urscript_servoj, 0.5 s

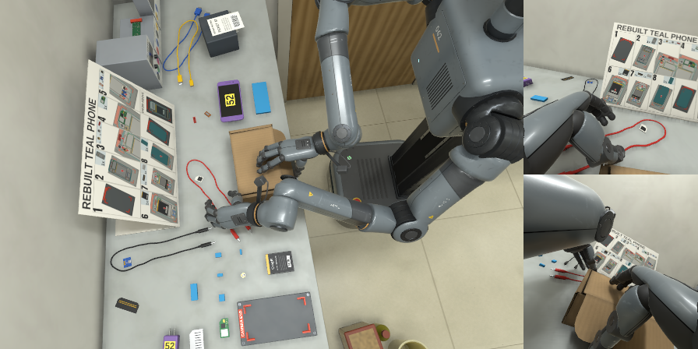R joints 100 16 -95 94 -148 79 -57, 538 171 910, 45 19 -87, 89 -9 44, 96, tips 17 -13 122, 29 106 123, 6 107 125, -18 104 122. L joints 22 28 -7 95 31 -55 60, 709 247 905, 34 -62 -70, -89 -46 -2, 48, tips 17 -15 123, 26 -79 125, 6 -79 124, -15 -79 121. Torso joints 605. Base. Camera 573 502 1792, 2 -34 -94, -100 6 -4
servoj([1.7535, 0.2797, -1.6511, 1.6376, -2.5844, 1.3780, -0.9886]) # right
rq_move(0) # right
set_thumb([0.017, -0.013, 0.122]) # right
set_index([0.029, 0.106, 0.123]) # right
set_middle([0.006, 0.107, 0.125]) # right
set_ring([-0.018, 0.104, 0.122]) # right
servoj([0.3826, 0.4929, -0.1242, 1.6659, 0.5487, -0.9642, 1.0422]) # left
rq_move(128) # left
set_thumb([0.017, -0.015, 0.123]) # left
set_index([0.026, -0.079, 0.125]) # left
set_middle([0.006, -0.079, 0.124]) # left
set_ring([-0.015, -0.079, 0.121]) # left
set_torso([0.605])
set_base([0.000, 0.000, 0.0000])

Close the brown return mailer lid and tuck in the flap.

servoj([1.7996, 0.2121, -1.7350, 1.5847, -2.6399, 1.3943, -0.9076]) # right
set_thumb([0.017, -0.013, 0.121]) # right
set_middle([0.006, 0.106, 0.125]) # right
servoj([0.3833, 0.4927, -0.1248, 1.6638, 0.5488, -0.9628, 1.0413]) # left
rq_move(126) # left
set_thumb([0.017, -0.014, 0.123]) # left
set_index([0.027, -0.079, 0.125]) # left
set_ring([-0.016, -0.079, 0.121]) # left
